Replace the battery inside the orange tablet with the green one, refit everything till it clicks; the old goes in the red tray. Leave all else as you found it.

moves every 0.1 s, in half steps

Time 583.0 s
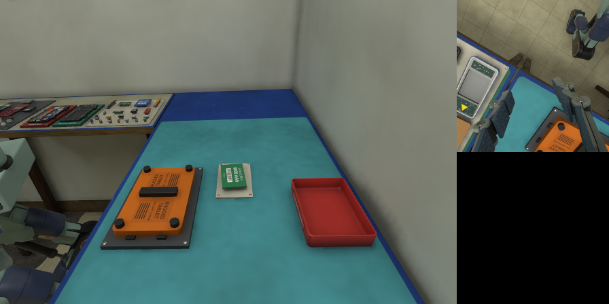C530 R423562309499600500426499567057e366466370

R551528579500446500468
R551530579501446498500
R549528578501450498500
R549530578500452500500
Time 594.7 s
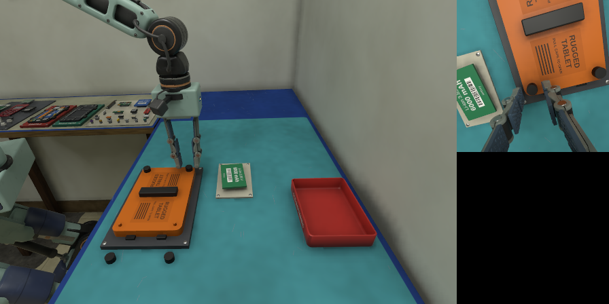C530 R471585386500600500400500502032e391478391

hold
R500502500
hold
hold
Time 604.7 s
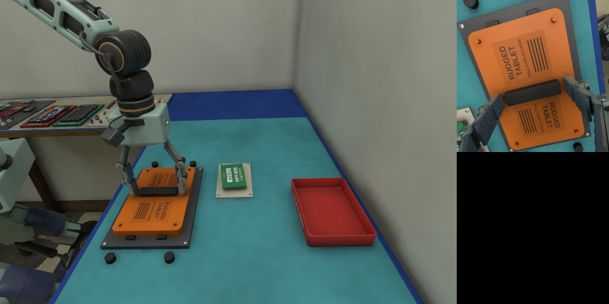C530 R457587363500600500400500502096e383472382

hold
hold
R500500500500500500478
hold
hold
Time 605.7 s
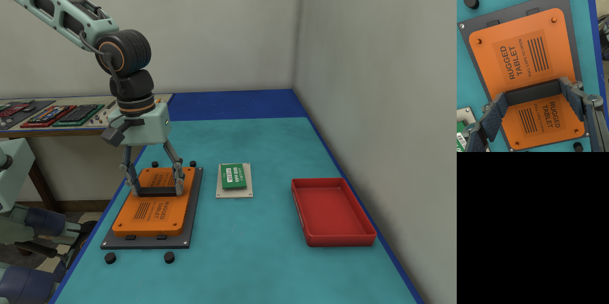C530 R457586363500600500400500502083e383472383

R500480500
R500474500
R500476500
hold
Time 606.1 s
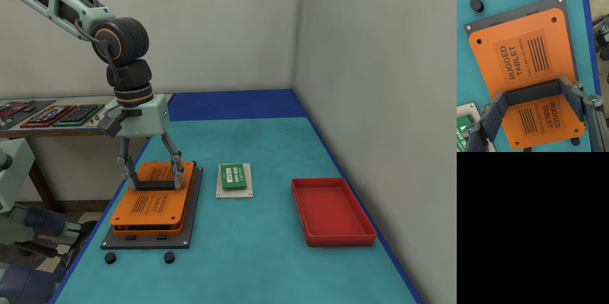C530 R457582363500600500400500502083e381471383

hold
hold
R510500528
R521500561
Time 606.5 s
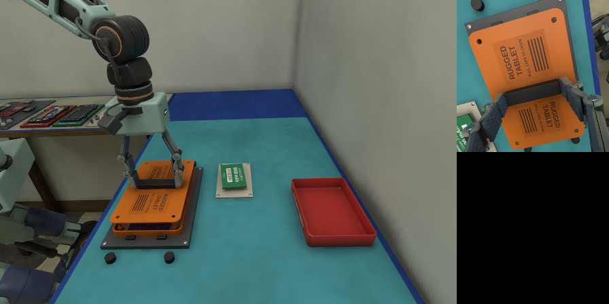C530 R457581364500600500400500502083e381471383

R529500589
R532500600
R534500605
R536500607
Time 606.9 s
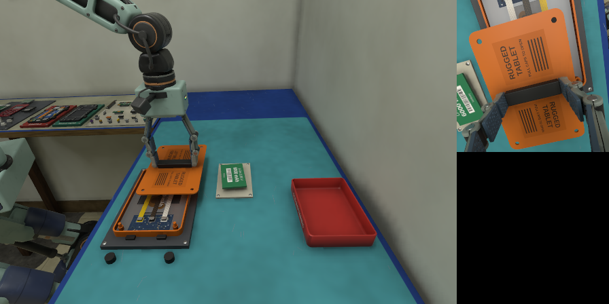C530 R463582383500600500400500502083e385473390

R536500606
R534502605
R534502605
R534500605
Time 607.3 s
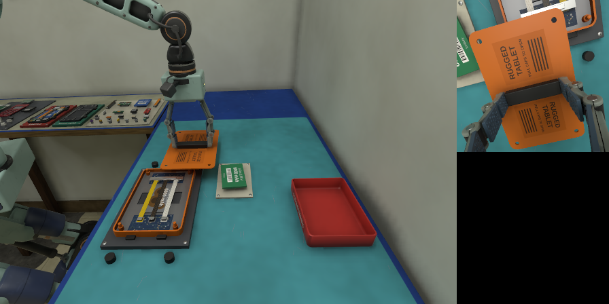C530 R472582410500600500400500502083e391479399

R535502603
R533510596
R524534570
R511552537
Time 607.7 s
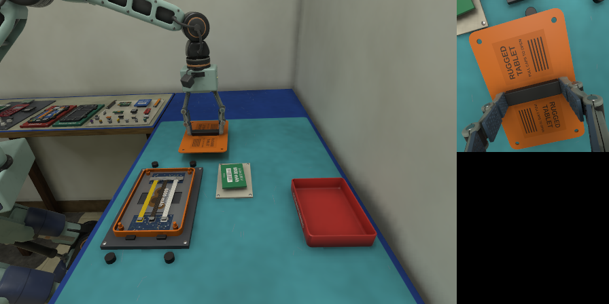C530 R479585430499600499400499502083e399488408

R506546514e512520516
R501532503
R499516497
hold
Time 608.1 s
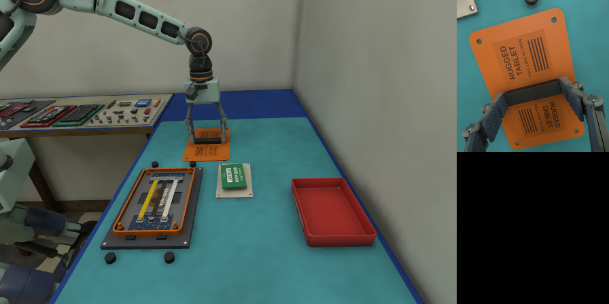C530 R480593431500600500400500502083e400491410

R500502500
hold
R500502500500500500511
hold
hold
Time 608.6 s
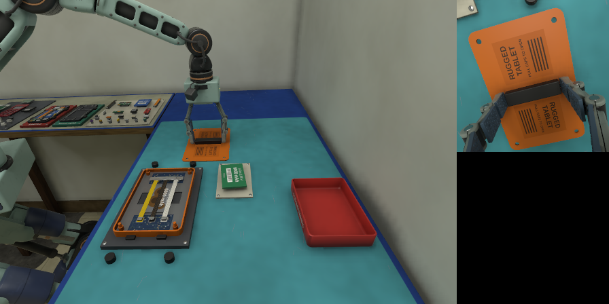C530 R480593431500600500400500502091e400491410

hold
R500496500
R500484500
R499470497
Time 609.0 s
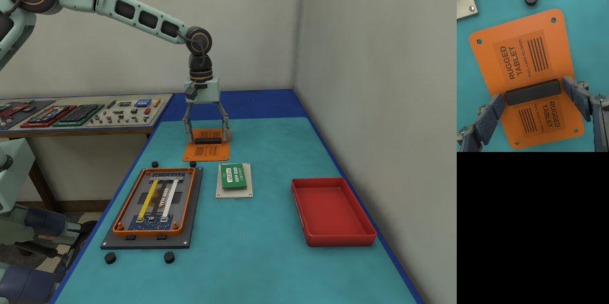C530 R479592431500600500400500502094e400490410

R494458486
R487452469
R475468440
R464486413
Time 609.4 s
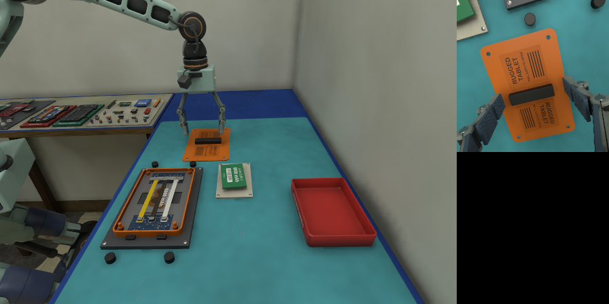C530 R476583424500600500400500502094e395484406

R461496404
R459498403
R459502403
R459500403
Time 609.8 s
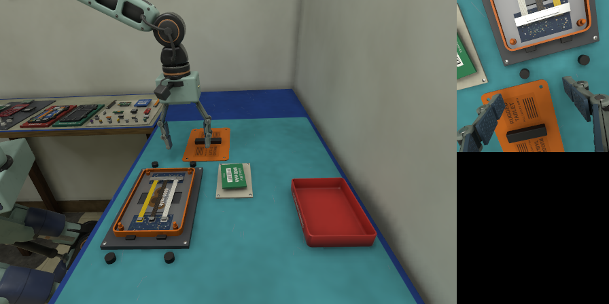C530 R467583403501600501400500502094e387476396

R459500403
R460500408
R467504425
R474508442
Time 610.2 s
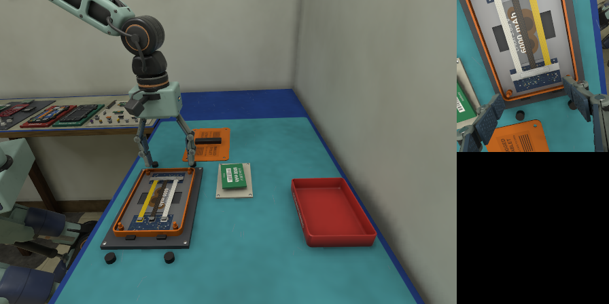C530 R460583385500600501400500502094e381471389

R487506469
R497502491
hold
hold
